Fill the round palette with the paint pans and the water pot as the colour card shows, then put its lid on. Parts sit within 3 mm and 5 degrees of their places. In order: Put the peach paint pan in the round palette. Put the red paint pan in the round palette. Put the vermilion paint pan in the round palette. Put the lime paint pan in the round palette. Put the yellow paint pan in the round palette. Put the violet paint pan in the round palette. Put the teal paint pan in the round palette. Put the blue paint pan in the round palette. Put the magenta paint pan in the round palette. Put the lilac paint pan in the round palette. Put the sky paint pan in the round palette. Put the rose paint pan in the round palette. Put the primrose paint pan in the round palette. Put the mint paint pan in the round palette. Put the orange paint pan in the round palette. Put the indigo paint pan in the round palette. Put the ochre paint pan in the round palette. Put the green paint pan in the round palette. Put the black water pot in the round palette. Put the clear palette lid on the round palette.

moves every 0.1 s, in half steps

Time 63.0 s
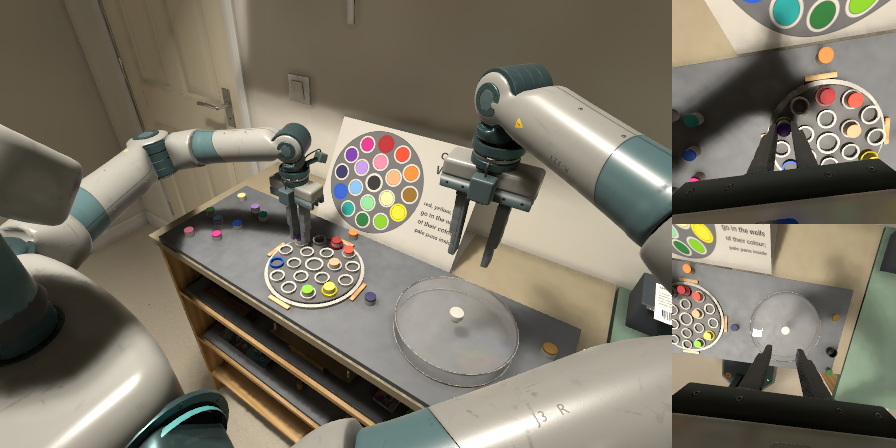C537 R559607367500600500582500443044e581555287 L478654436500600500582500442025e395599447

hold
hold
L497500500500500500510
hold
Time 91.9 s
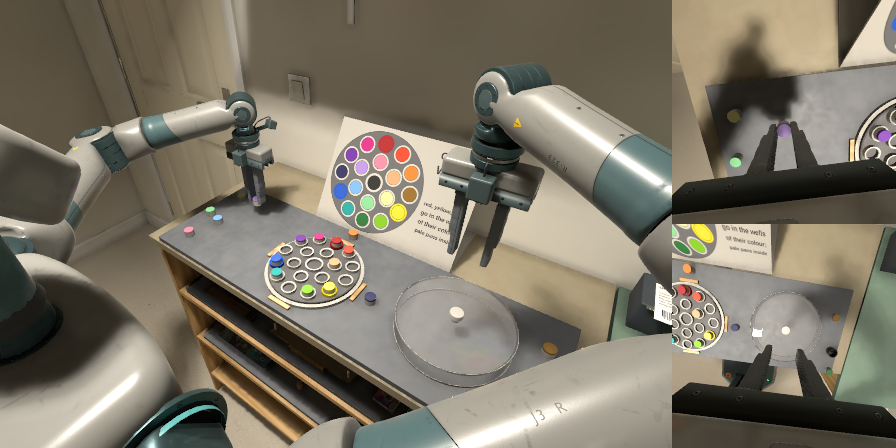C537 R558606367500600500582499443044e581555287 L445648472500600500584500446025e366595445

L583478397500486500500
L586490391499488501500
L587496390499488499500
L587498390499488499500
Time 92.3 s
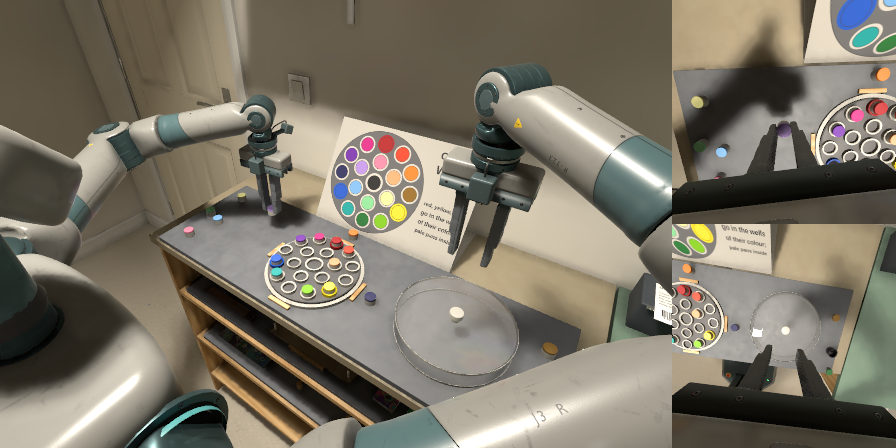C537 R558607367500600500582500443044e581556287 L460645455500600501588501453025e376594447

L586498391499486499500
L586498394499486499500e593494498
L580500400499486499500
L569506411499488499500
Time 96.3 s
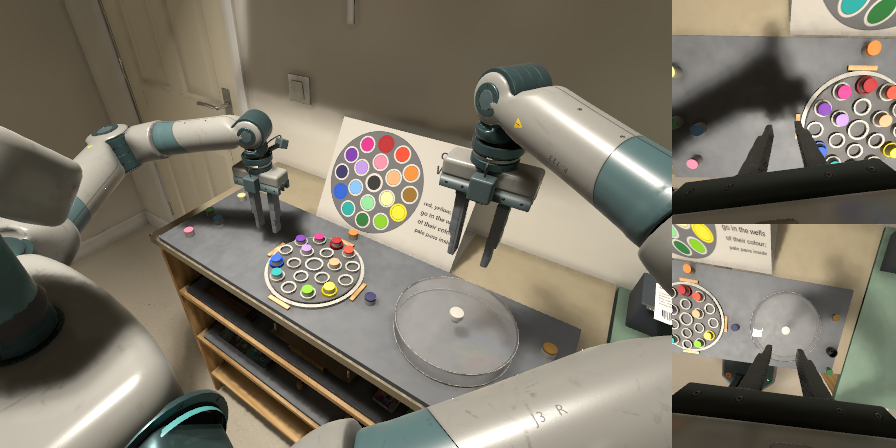C537 R558607367500600500582500443044e581556287 L458648441501600500590499456040e371595446

L370498569501512501500
L371500570500512503500
L372506569499512501500
L379514564499514501500
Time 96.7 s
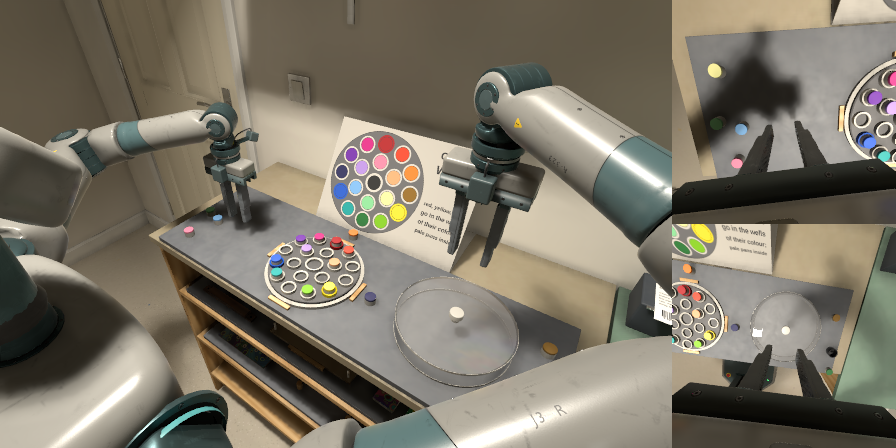C537 R558606367500600500582500443044e581556287 L434649454500600500586499449040e350596442

L391520558501514501500e417504467
L413524547501512501500e433502471
L438522532
L462518519
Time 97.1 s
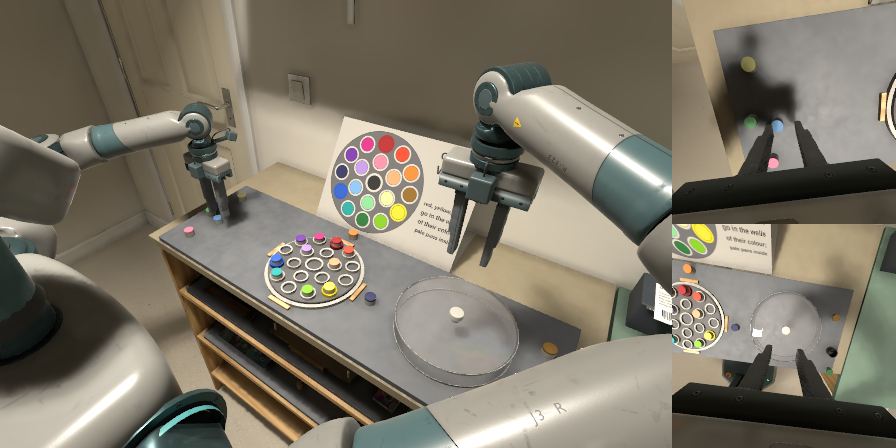C537 R558606367500600500582500443044e581555287 L418653463500600500582499443040e338597436

hold
hold
L499498499
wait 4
L503496497
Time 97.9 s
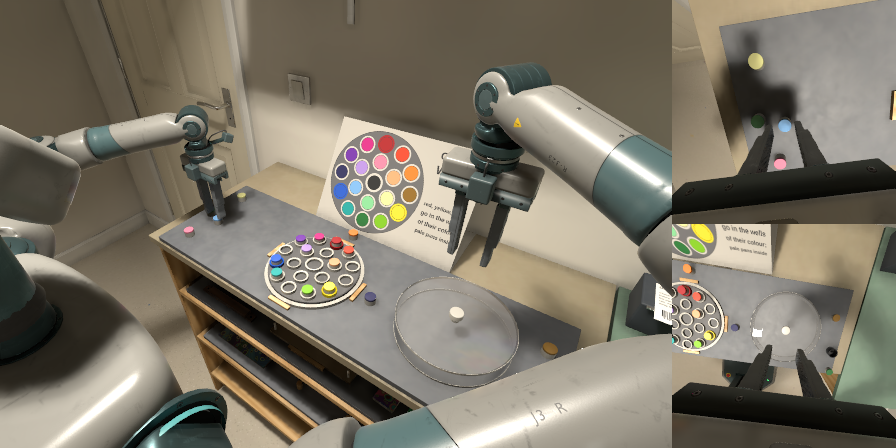C537 R558607367500600500582500443044e581555287 L415654465500600500582500443040e336597436

hold
hold
L500498497
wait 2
L499516499
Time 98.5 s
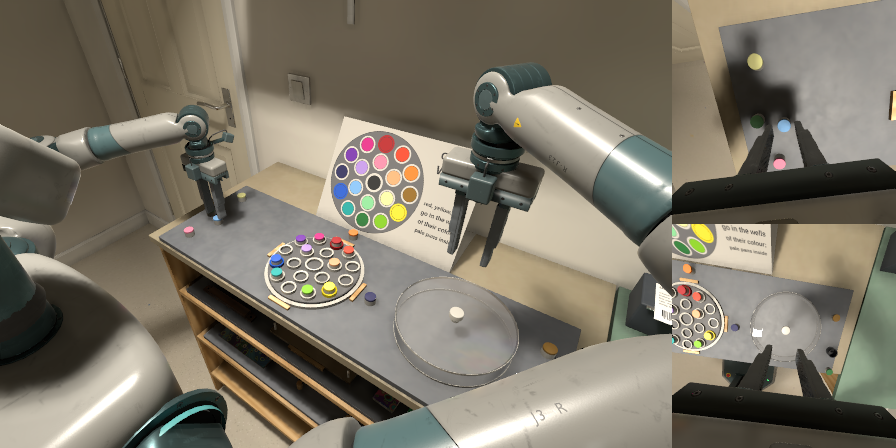C537 R558606367500600500582500443044e581555287 L416654464500600500582500443040e336597436

L500532500
L500534500
L501522499
L501508499
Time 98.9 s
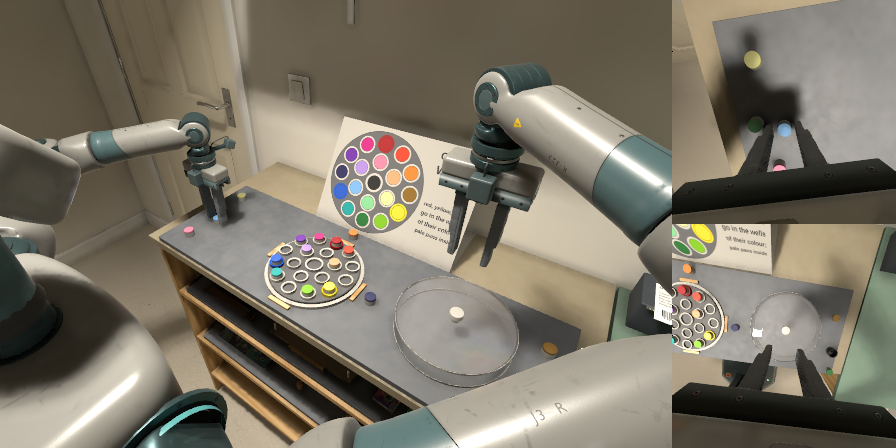C537 R558607367500600500582500443044e581555287 L416659465500600500582500443040e336599436

hold
hold
L500498497500500500460
hold
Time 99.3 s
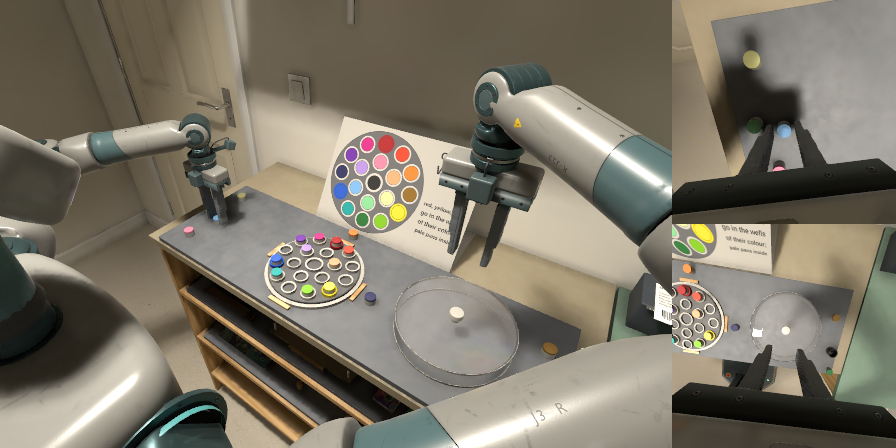C537 R558606367500600500582500443044e581555287 L416659465500600500582500443026e336599436

hold
hold
L499494499
L499478499
L501458496
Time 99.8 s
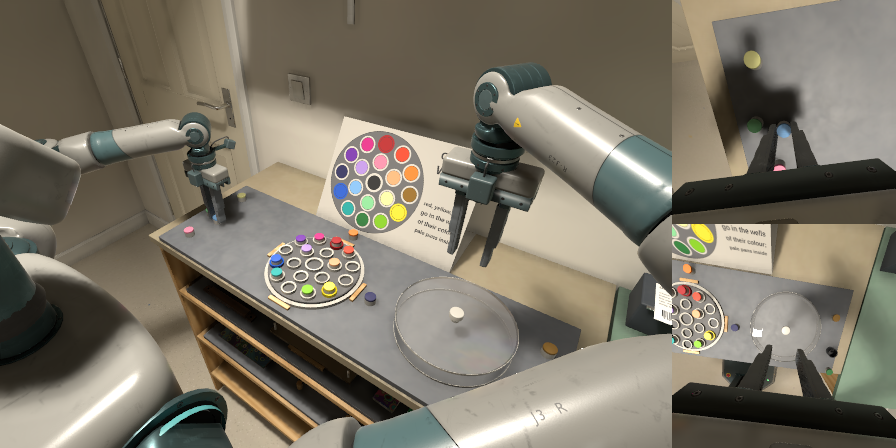C537 R558607367500600500582500443044e581555287 L416658465500600500582500443025e336599436

L515442484501502499500
L535434470500506500500
L560442449500510500500
L581454434500512500500
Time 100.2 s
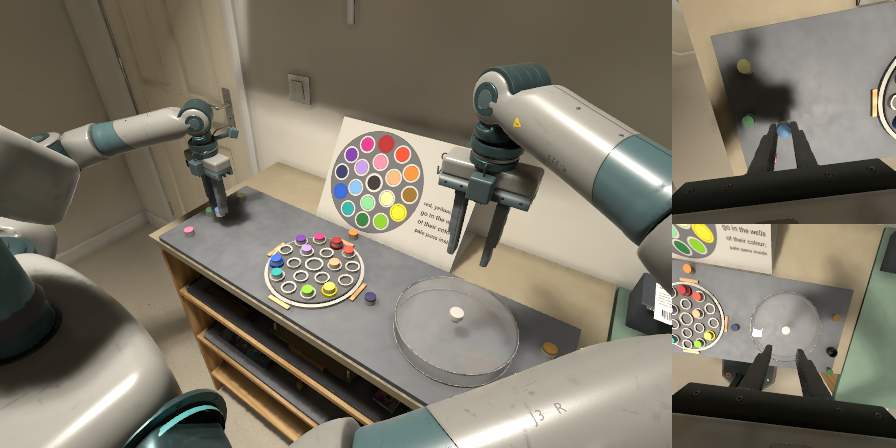C537 R558606367500600500582499443044e581555287 L422648460500600500580500440025e340596437

L595472422500512500500e581488534
L603486416500512500500e593492534
L605494415500512500500e600496532
L605496412500512500500e605500529
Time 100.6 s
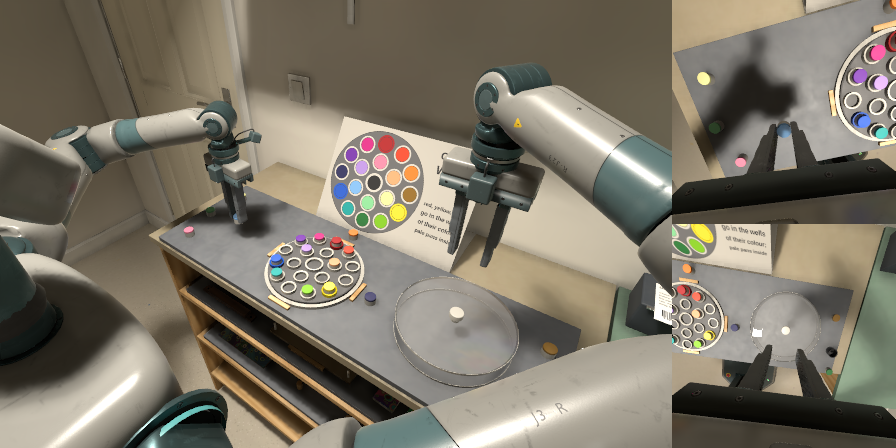C537 R558607367500600500582499443044e581555287 L439646446500600501576501435025e354594443

L605498412499510499500e611500526
L605498412499512499500e612500519
L605498412499512499500e618498516
L603498413499512499500e620498511
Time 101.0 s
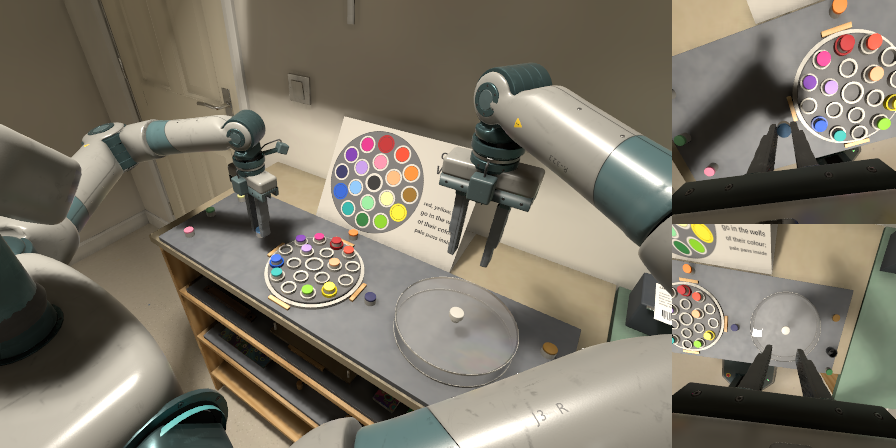C537 R558607367500600500582499443044e581555287 L456646432500600500571500430025e372594446

L599498418500512500500e623496505
L592502425500510500500e613502501
L577510438500510500500e595506497
L560518449499510499500
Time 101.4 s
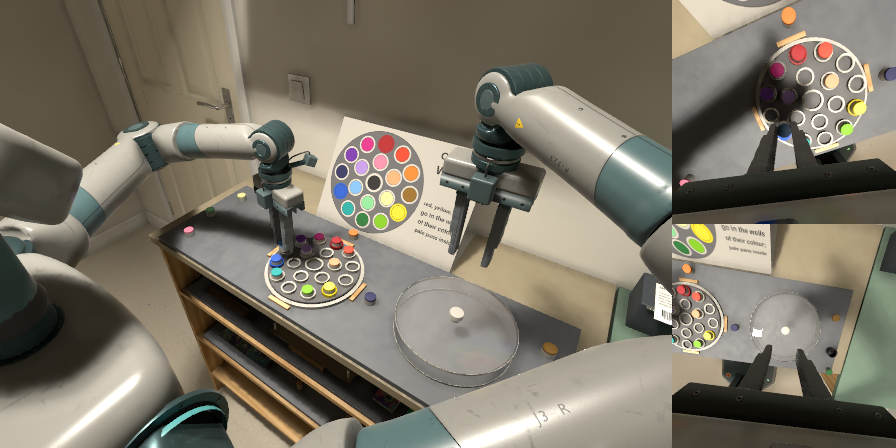C537 R559607367500600500582500443044e581555287 L472647420499600500567501426025e391593447

L539524465
L522524477
L510520490501502499500
L503516494
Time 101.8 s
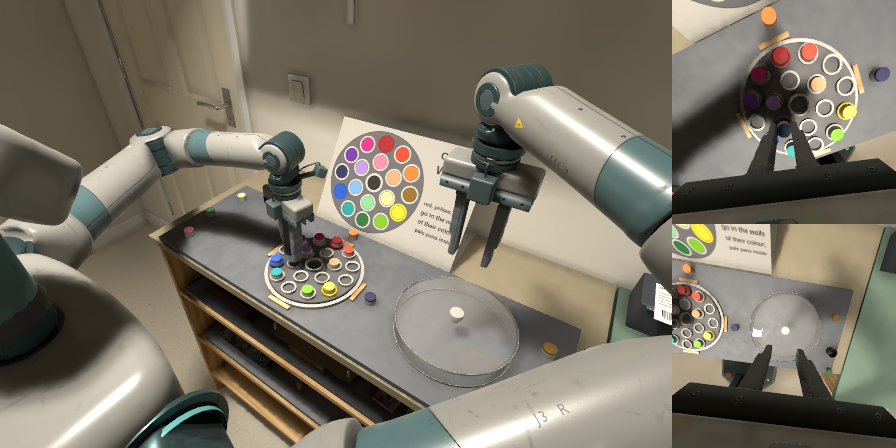C537 R559607367500600500582500443044e581555287 L476651416500600500565500424025e398596446

hold
hold
L497500500499500499500
hold
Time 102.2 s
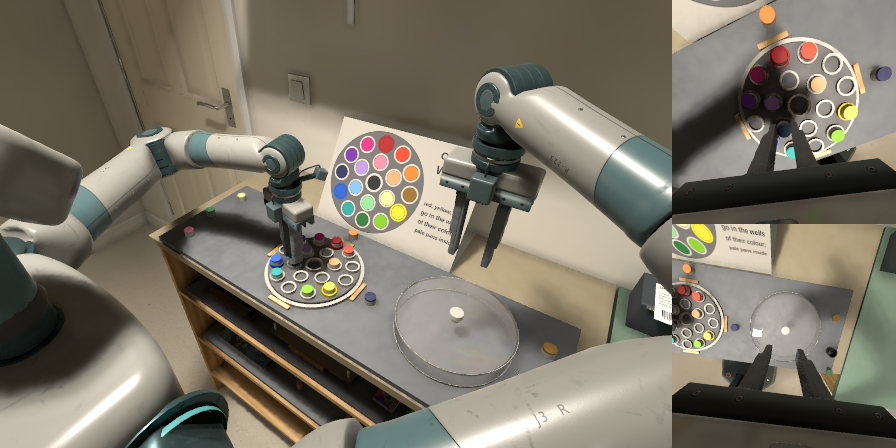C537 R559607367500600500582500443044e581555287 L476652416500600500565500424025e398597446

hold
hold
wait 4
L497508500
L497518500
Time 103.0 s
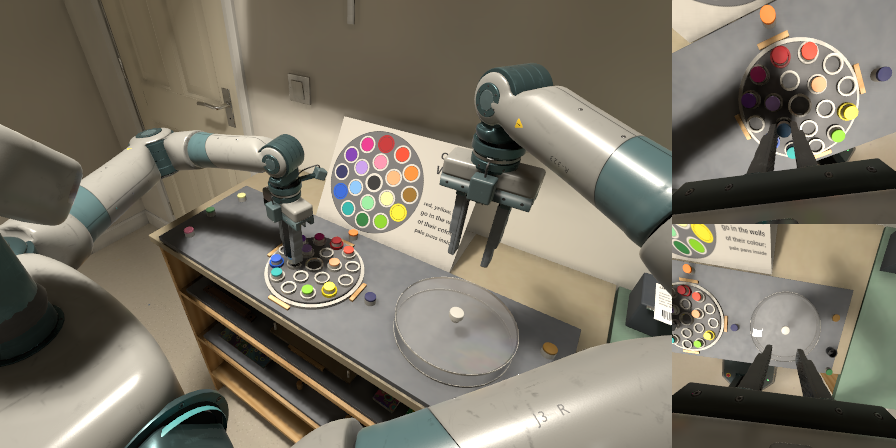C537 R559607367500600500582500443044e581555287 L476652416500600500565500424025e397597446

L497522500
L499518499
hold
hold
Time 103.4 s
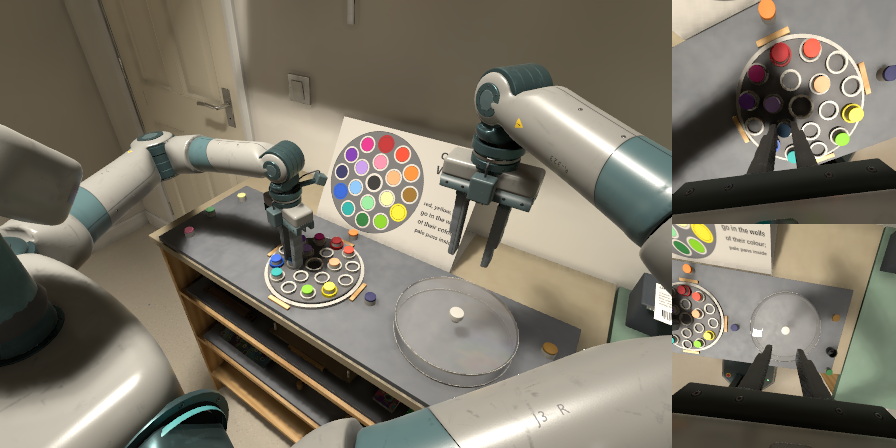C537 R559607367500600500582500443044e581555287 L476655417500600500565500424025e397599446

hold
L499500499500500500510
hold
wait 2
L497494500
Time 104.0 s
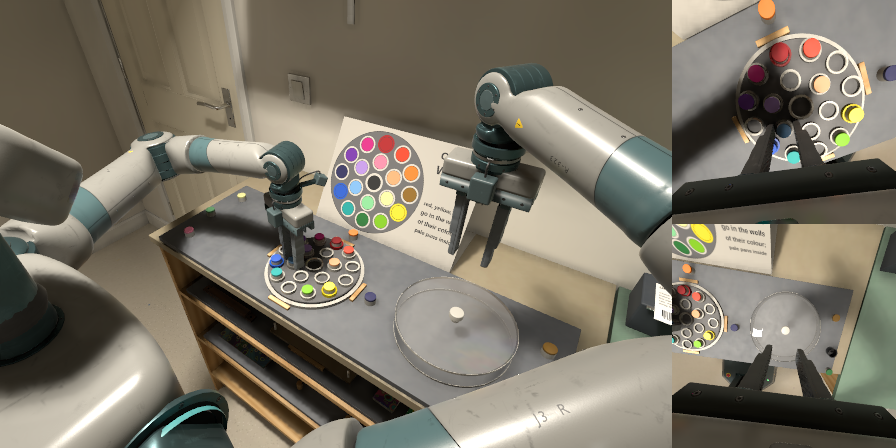C537 R559607367500600500582500443044e581555287 L476655417500600500565500424035e397599446

L496478499
L494462500
L479456507500498500500
L458462518500494500505
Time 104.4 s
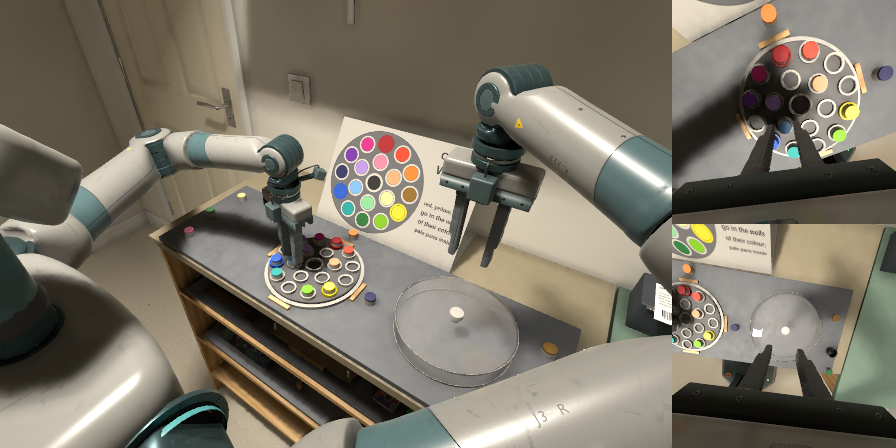C537 R559607367500600500582500443044e581555287 L475651417500600500565500424035e396597446

L426476531500490500500
L402488541500488500500
L383496549500488500500
L376500553500488500500
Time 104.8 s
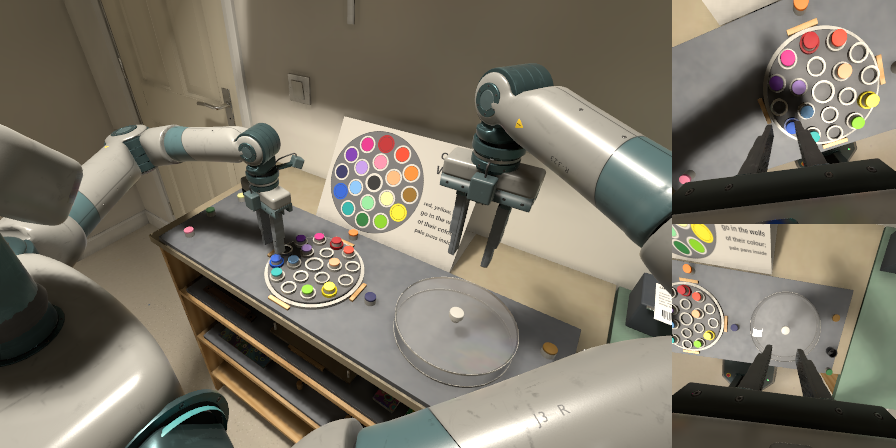C537 R559607367500600500582500443044e581555287 L461648423501600500569500428040e381596447

L374500553500490500500e360498484
L374500553501490501500
L374498553500490503500
L374498553500488503500
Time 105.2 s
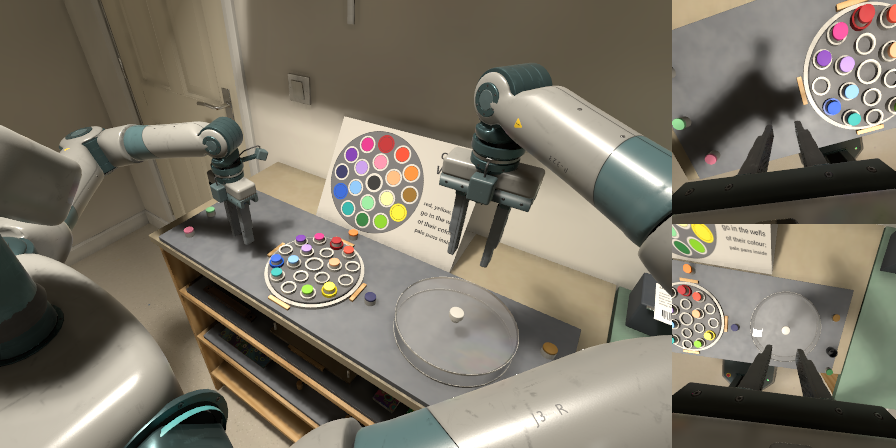C537 R558607367500600500582500443044e581556287 L440648432501600500573500432040e357595444

L374498553499488501500
L374498553500488500500
L374502553500488500500
L376508553501488501500
